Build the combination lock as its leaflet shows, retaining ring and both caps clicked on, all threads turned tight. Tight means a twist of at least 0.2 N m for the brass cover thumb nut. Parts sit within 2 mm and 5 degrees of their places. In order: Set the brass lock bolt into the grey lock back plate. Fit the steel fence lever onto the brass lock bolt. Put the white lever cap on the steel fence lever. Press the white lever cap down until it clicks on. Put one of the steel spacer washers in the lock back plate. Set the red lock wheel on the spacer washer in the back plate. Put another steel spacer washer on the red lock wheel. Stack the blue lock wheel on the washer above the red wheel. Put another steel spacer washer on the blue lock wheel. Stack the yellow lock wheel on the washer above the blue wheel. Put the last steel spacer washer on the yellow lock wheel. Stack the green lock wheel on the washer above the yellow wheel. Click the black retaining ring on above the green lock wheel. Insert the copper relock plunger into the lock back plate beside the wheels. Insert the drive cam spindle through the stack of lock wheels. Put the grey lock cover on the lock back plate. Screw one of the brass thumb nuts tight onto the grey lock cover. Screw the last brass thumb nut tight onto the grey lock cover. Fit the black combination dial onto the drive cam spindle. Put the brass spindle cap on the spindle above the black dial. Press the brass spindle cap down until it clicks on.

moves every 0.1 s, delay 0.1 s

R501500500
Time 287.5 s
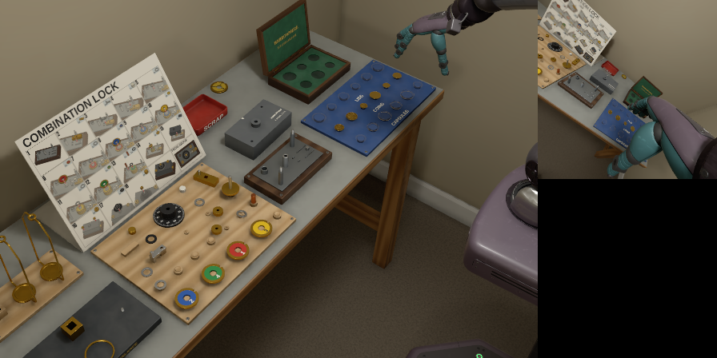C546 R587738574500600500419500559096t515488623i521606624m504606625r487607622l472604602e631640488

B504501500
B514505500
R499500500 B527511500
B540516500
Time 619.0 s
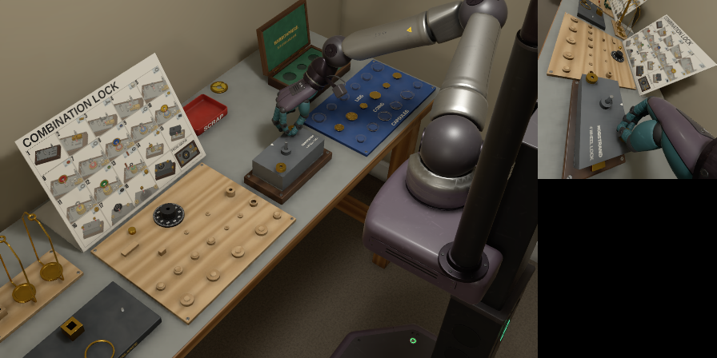C546 R516799586500600499403500474000t527547620i523557625m506561625r490543556l478542551e615705572

Rt489490504r500499503
Rt489492503i500499500m500497499l500499502
Rt489495502i500497499m500496498r499500500
Rt490496502i499496499m500495498l500500499
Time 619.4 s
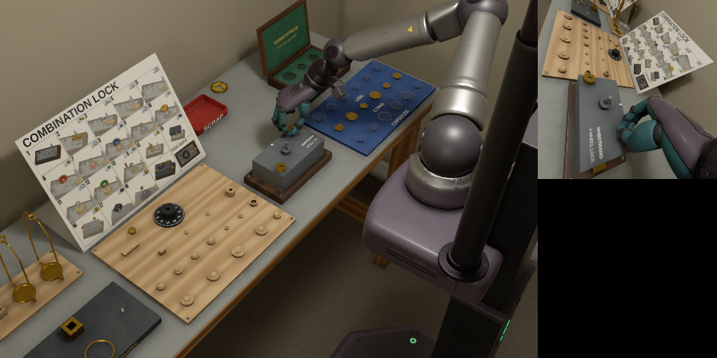C546 R516799586500600500403500477000t527546620i524557625m506561625r490542559l478541554e614704572

Rt490492503i500500499m500498499r500500501l501500500
R503500504t491483505i500509501m500505500r500499504l501498503
R502500503t490476505i501513501m500510500l500499503
R502500502t489473505i500513501m500510500l501498503
R502501502t488473503i500507500r500500502l501499503
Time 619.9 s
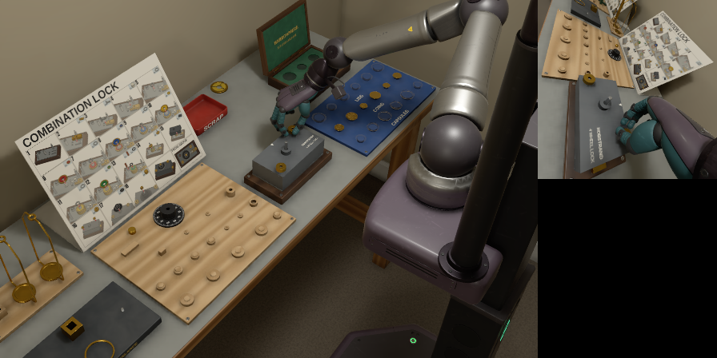C546 R516799586500600500403500477018t525535623i524567626m506568625r490541562l478539556e614703572

R500500499t490487500r500500502
R500499497500500500500t497498500r500500502
Rt500504500r500500502l500501501
R500499498
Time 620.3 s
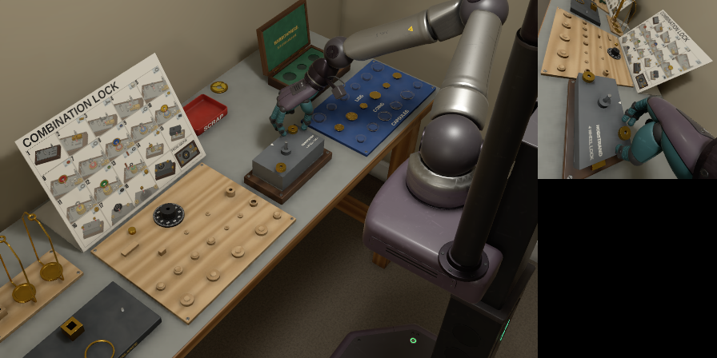C546 R516799587500600500403500478040t513517624i524572625m506572625r490541565l479538559e615703572

hold
hold
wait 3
Rt501503500i500498500m500499500
Rt501513498i499494499m500494499r500500499l500500499
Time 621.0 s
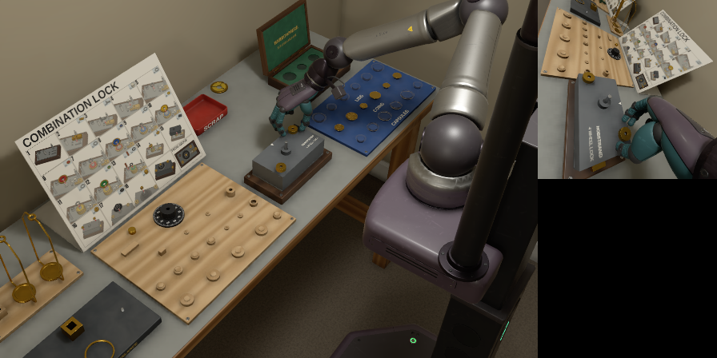C546 R516799586500600500403500478036t514521624i524572625m506572625r490541566l479539559e614703572

Rt501505499i500497499m500497499r500499500l500500501
Rt501513497i499493499m500493498r500500498l500500498
R500499499500493500500t500497501i501502501m500501501r500500501l500500501
R500499500500480500500
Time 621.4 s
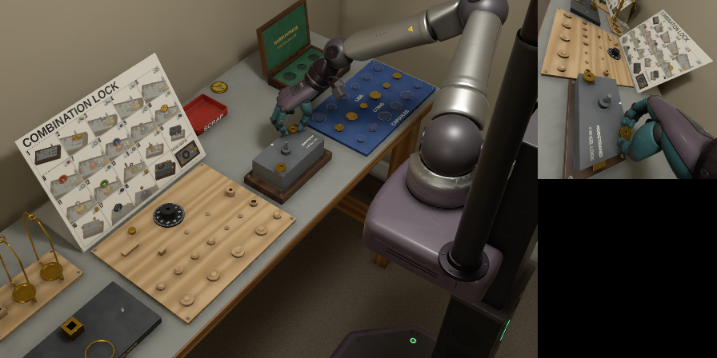C546 R516800586500600500403500477023t515528623i523565624m506566624r490540564l478539558e614703572

R500500501500465500500t499495501
R501500502500452500500i500501500
R502500501500448500500t500499500
R501499501500450500500t500501500
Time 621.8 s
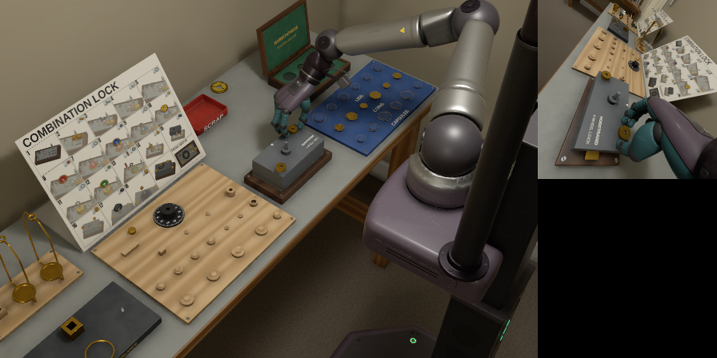C546 R516800587500600500419500441031t515523625i524569625m506569625r490540566l478539560e612712574

R501499500499461500500
R501499499499476500500
R501499499
hold
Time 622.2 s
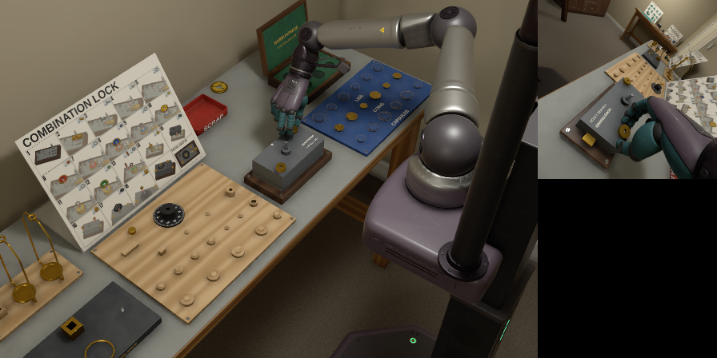C546 R517800587500600500450500413030t515524625i524569625m506569625r490540566l478539560e603719578

hold
hold
Rt500506500i500495500m500495500
R499500500
Rt500506500i500495500m500495500
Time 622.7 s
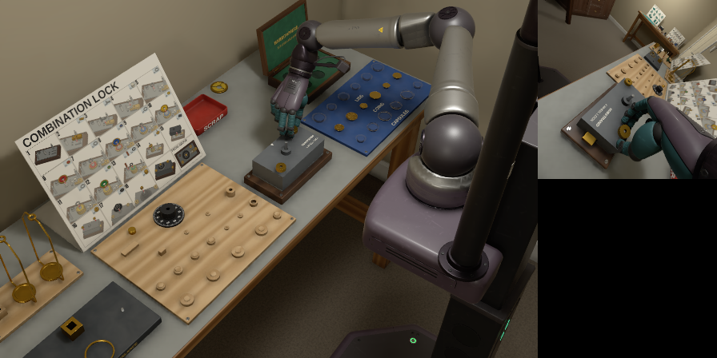C546 R517800588500600500451500413027t515526625i524568625m506568625r490540566l478539560e602719578

Rt500505500i500495500m500495500
R500499499t500502500i500499500m500499500
Rt501512496i499494498m500495498r500500499l501500499
R501500499501504500500t502523491i498489496m500491495r500500497l501500497
R500499499500508500500t503528489i497486495m499488494
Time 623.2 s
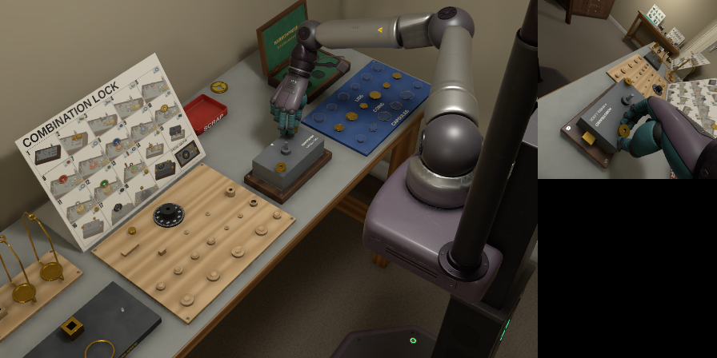C546 R516800588500600500451500413019t515530625i524564626m506563626r490540566l478539560e601719578

R500499499500511500500t503528489i497485495m499488494r500500497l501500497
R500499499500512500500r500500497
R500499499501512500500l501501498
R500499499501512500500m500488495r500500497l500500498
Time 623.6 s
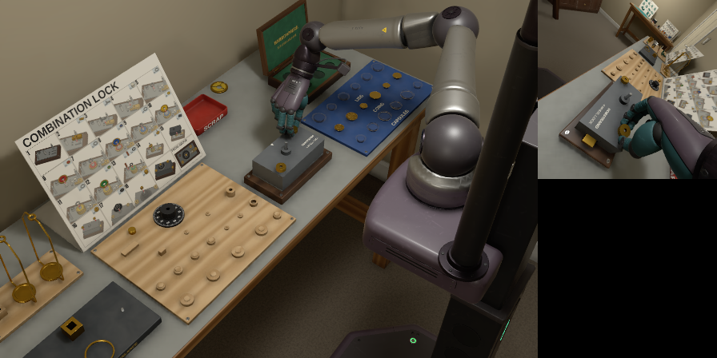C546 R517800588500600500443500418016t514532624i524563625m506562625r490540562l479539556e604718577

R500499499500512501500
R500499499500512501500t506528488r500501497l500500498
R500499499500512500500
R499499499500512500500
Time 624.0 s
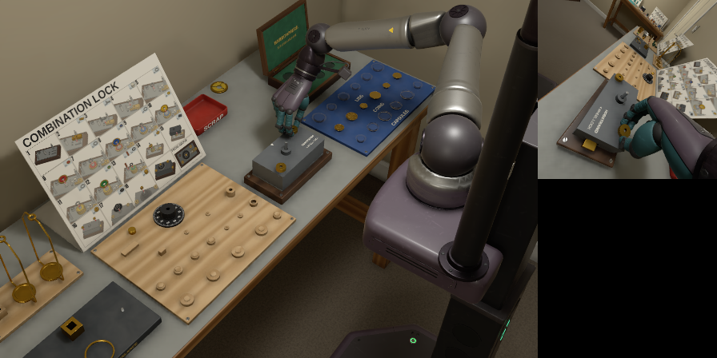C546 R517800588500600500432500427016t512532624i524563625m506563625r490540559l479539554e608717576

R499499499500513500500r500501498l500501499
R499498499500513500500
R499498499500513500500t509527489r500501499l500501499
R499498499501512501500
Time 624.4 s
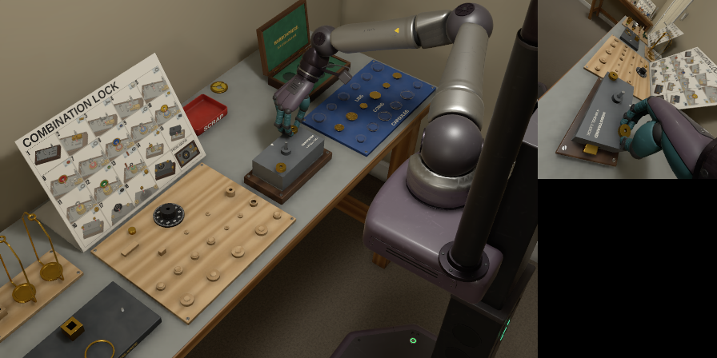C546 R517800588500600499422500437015t511532624i524562625m506563625r490542557l478540552e610715575

R499499499501512501500t511527489i497487495r499501499l500501499
R500499499501513500500t512526490
R499498500500513500500
R500498500500513500500
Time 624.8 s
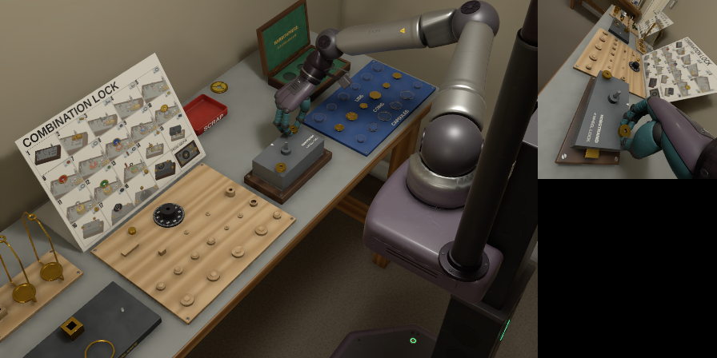C546 R517800588500600500415500448015t510532624i524562625m506563625r490543556l478542551e613713574

R501499498500512500500t513525490m499491496
R501499497500513500500
R501499497500513500500
R501498498500513500500
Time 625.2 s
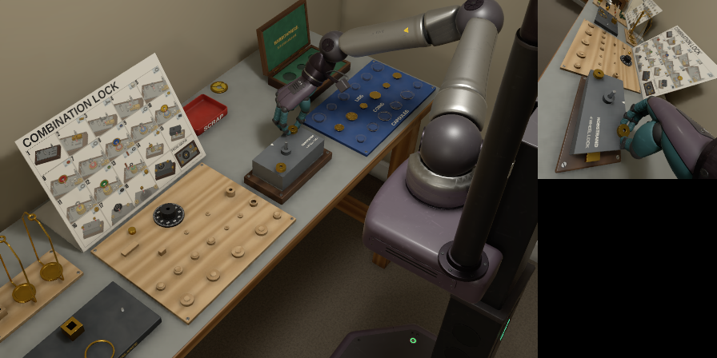C546 R516800588500600500408500460014t510532624i524563625m505560624r489543556l478542551e614710573

R501498498500512500500t515525490m500493497
R501499496500511500500
R501499496500508500500
hold
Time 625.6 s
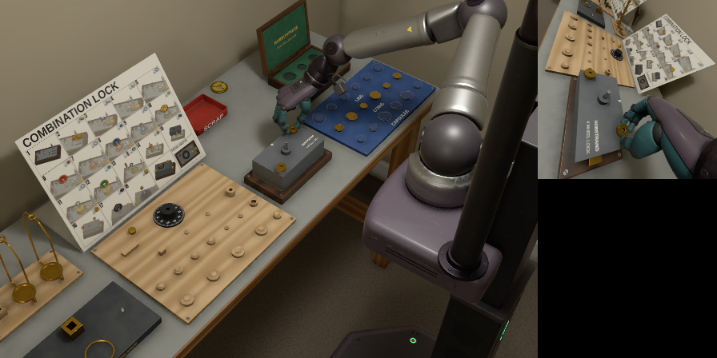C546 R516800589500600500404500474012t511533623i524564625m505558623r489543556l478542551e615706572

Rt516524490i498484494m500496498
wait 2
Rt509512497i498492498m500499500
R501498495t499500500i499500500m500500501
Rt500498500i499502500m500502500
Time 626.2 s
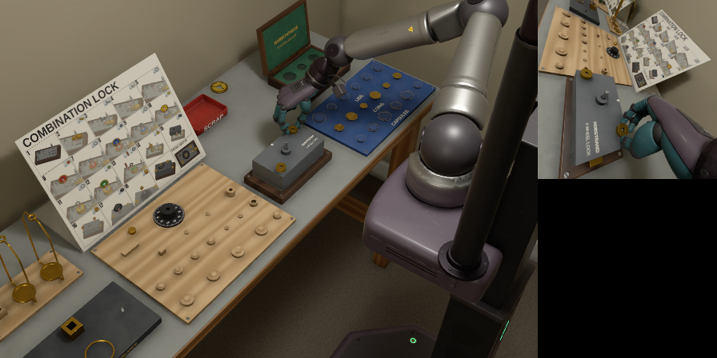C546 R516800589499600500403499477012t511534623i525564625m505558623r489543556l478542551e615705572

Rt501496500i500504500m500504500
Rt503489500i500510500m500512500r500499502l500499501
Rt505482500i500513500m501519501r501497503l501497503
R500500499t504486500i500509500m501517501r500498506l500499504
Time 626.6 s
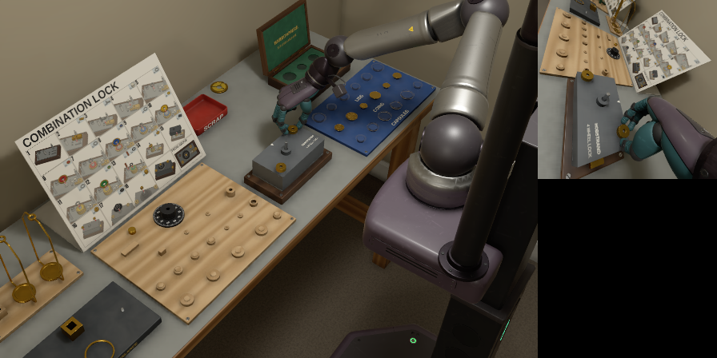C546 R517799588500600500403500477025t510527624i524570625m505564624r490542556l478541551e615704572

Rt503494501m501508501r500499504l501499503
Rm500501501l500501504
Rr500500502
Rr500500502l500500503
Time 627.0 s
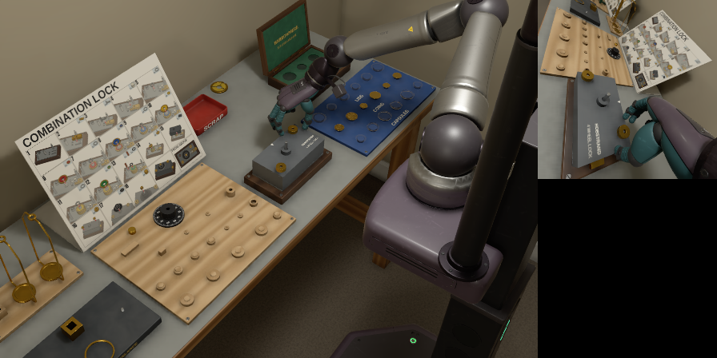C546 R516800588500600500403500477050t515514624i524578625m506579625r490540561l478540556e615704572

Rr500500502
R500497499r500500502
R500494499r500500502l501500501
R500490498500498500500r500500502
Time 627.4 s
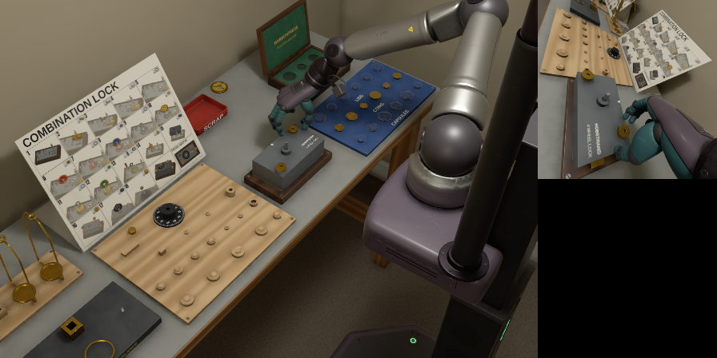C546 R516799588500600500403500477049t515515625i524578625m506579625r490540564l478540559e615704572

R498486496500495500500l501499501
R495485494500488500500
R490485491500480500500
R485490488500470500500
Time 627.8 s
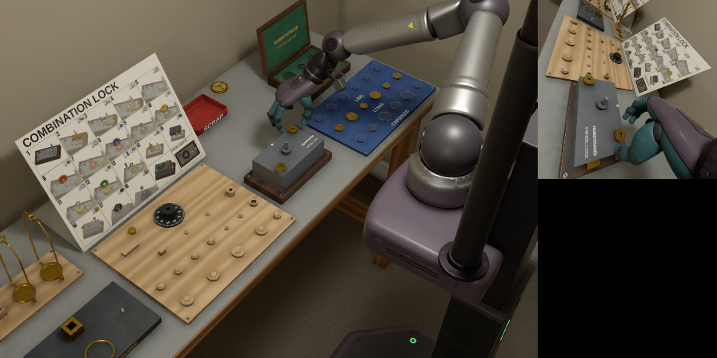C546 R515795587500600500405500470049t515515625i524578625m506579625r490540566l479539560e615703571

R481494484500462500500
R478499482500456500500
R477502481500452500500
R476503481500451500500
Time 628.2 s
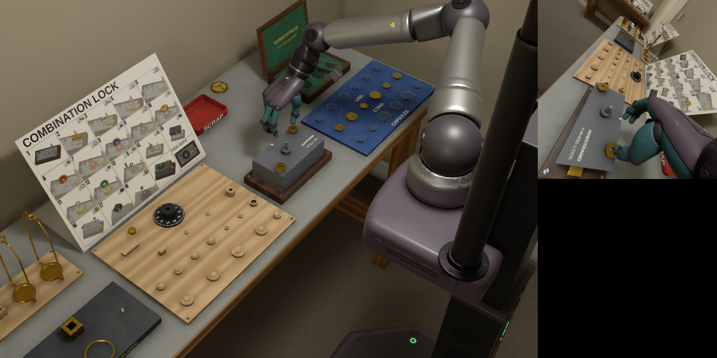C546 R509794582500600500427500432049t515515625i524578625m506579625r490540566l479539560e607710575

R476503480500451500500
R476503480500451500500
R477503480500451500500
R476503480500451500500
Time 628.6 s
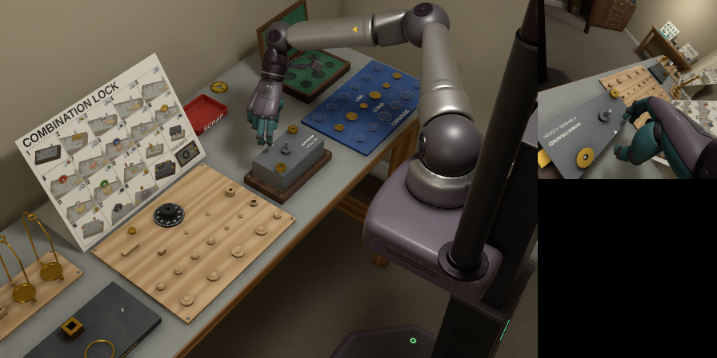C546 R501795576500600500475500403049t515515625i524578625m506579625r490540566l479539560e588717579

R476503480500451500500
R476503480500451499500
R477503481501451499500
R477503481501451500500
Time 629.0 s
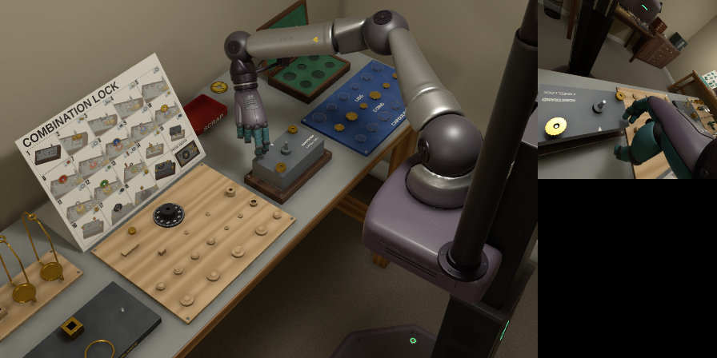C546 R493796569500600500532500405049t515515625i524578625m506579625r490540566l479539560e566720577

R477503481501451500500
R476503480500451500500
R476503480500451500500e448494472
R476503481500451500500e450484468
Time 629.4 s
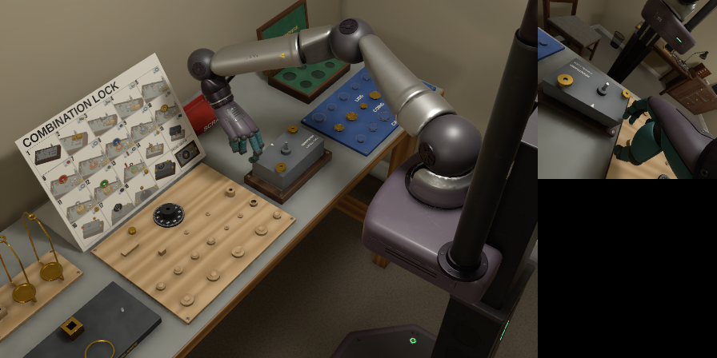C546 R485798563499600500578500437049t515515625i524578625m506579625r490540566l479539560e547721569

R477502481501451500500e456481468
R477502481501451500500e462483469
R477503481500450500500e468488472
R477503482500450500500e474492476
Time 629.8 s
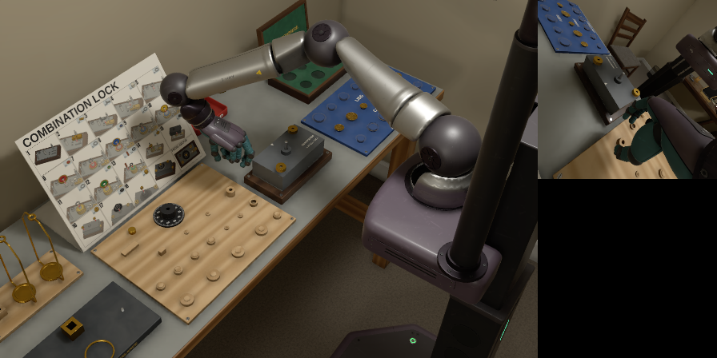C546 R477799557500600500599500489049t515515625i524578625m506579625r490540566l479539560e532716559

R477503482500451500500
R477503481501451500500
R478503481501451500500
R477503481501451500500
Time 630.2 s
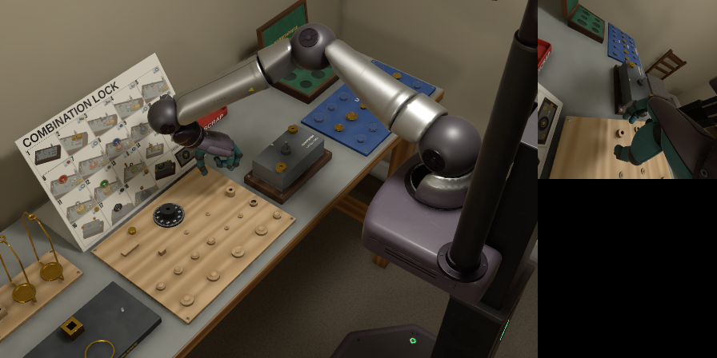C546 R469800551500600500589500545049t515515625i524578625m506579625r490540566l479539560e525713552

R477503481500451500500
R477503481500451500500
R478502482500451500500
R478503482500451501500
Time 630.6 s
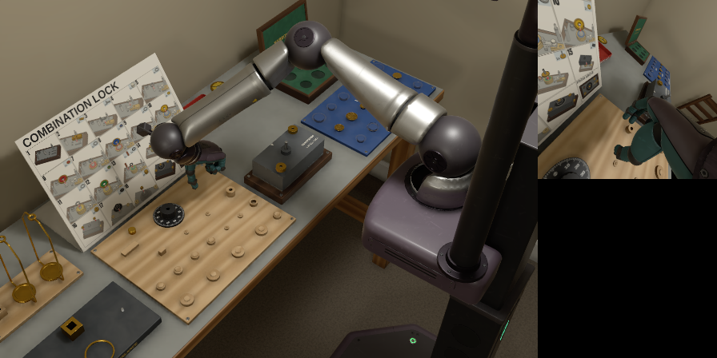C546 R461801544501600500550500586049t515515625i524578625m506579625r490540566l479539560e522708547

R477502482500451501500
R478503481500451501500
R478503481500451501500e507492505
R478503482500452501500e509495508
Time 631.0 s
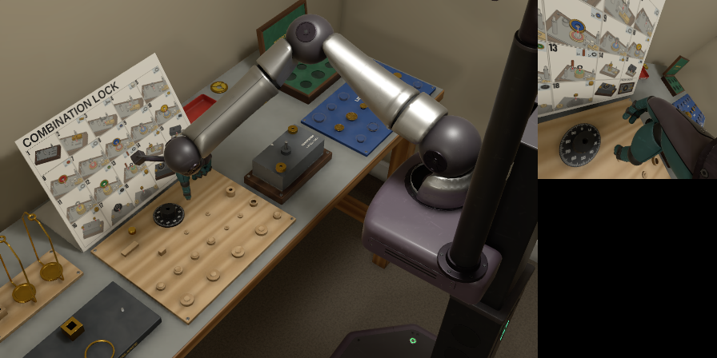C546 R453803538500600500496500600049t515515625i524578625m506579625r490540566l479539560e522704546

R479504483500453500500
R481504485500458500500
R484505487500465501500
R489505491499475501500
